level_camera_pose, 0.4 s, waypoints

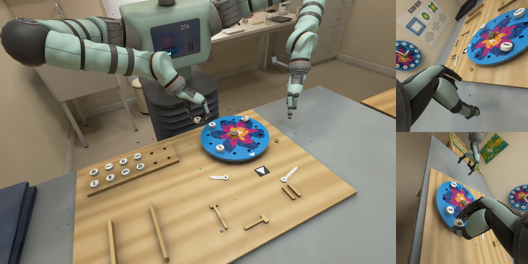R -42 389 566, -1 100 0, 96 1 -29, 16, tips 13 24 104, 17 52 105, 3 54 105. L 262 401 588, 0 100 0, 28 0 96, 48, tips 13 2 103, 12 -80 105, 5 -37 62. Base. Camera 480, -7 62 78, 99 10 0
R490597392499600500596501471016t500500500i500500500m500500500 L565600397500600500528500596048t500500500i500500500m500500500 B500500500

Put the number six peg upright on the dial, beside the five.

R509601402500600500596500471001t501514495i500491497m501494498 L566600397500600500528500596048
